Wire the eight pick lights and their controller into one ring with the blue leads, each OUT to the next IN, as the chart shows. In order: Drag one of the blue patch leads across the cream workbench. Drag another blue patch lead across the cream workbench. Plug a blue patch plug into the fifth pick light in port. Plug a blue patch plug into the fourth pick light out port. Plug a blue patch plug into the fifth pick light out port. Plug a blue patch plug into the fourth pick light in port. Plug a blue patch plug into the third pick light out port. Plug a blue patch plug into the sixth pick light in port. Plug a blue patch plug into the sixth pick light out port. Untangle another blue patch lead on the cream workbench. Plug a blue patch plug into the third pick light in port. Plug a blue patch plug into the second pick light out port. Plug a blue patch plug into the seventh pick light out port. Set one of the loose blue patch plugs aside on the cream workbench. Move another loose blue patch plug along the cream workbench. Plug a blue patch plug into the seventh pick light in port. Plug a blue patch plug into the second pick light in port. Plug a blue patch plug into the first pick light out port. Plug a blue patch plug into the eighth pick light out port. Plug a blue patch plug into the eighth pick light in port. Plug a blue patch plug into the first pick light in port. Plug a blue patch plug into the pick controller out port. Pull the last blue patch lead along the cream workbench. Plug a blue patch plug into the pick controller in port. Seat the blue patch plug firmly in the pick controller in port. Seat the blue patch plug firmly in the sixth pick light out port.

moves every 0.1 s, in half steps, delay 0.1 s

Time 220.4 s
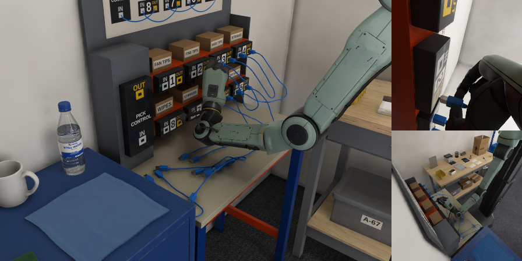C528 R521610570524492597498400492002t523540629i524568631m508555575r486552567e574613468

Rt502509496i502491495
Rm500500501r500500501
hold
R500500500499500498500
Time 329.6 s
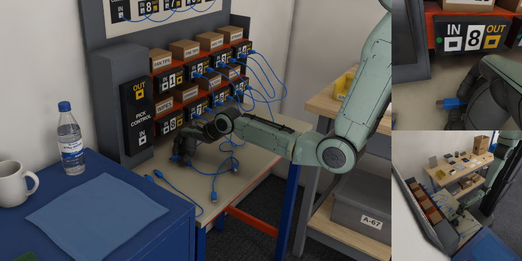C528 R487676524453587482464500593012t522534628i523578630m508553590r487548580e594620453

R500510500500496500500t500501500
hold
Rr499501501
Rt499500500
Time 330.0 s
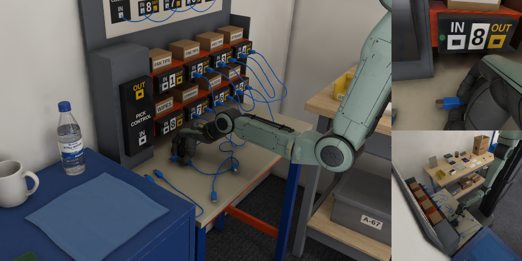C528 R487677524454587482461499592011t523535628i523578630m508553590r487548579e594620454

hold
R499506498498496501500
R499504498498492501500t499500501
R496502499498488499500t499500501
R496500499498484499500
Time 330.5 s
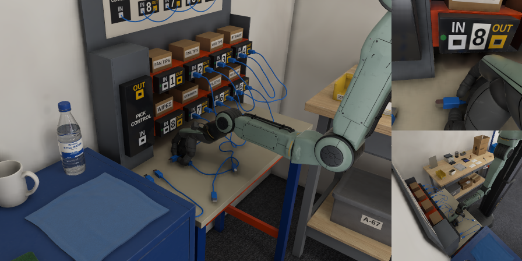C528 R486677524455587480458499591011t522535629i523578630m508553590r486548580e593620454

R496496499498484501500
R496494499498484501500r501500500
R497496497498484499500
R495498497500486500500
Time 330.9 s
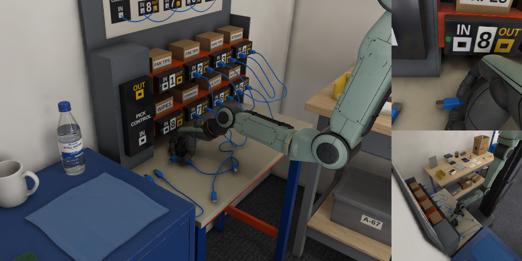C528 R486676523458587474447500585011t522535629i523578630m508553590r487549580e592619457

R494504498499486502500t501500499
R494510498499488502500
R496510499500492500500
Rr499500500
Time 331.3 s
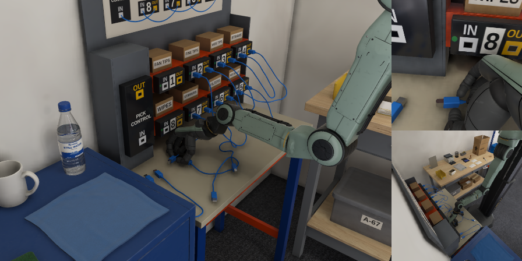C528 R485677523460587470439499580011t523535628i523578630m508553590r487548580e590619459

hold
hold
hold
Rt499499501
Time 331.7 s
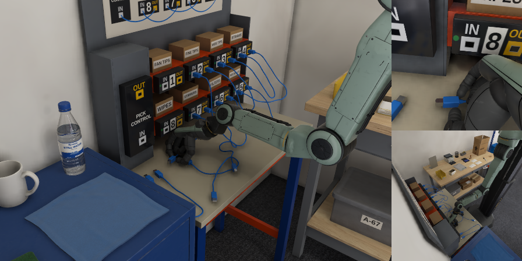C528 R485677523460587470439499579011t523535628i523578630m508553590r486548579e590619459

R501504498499502498500r500500501
R501498496502506494500
R503492497504510491500
R505486497504512491500r501500500
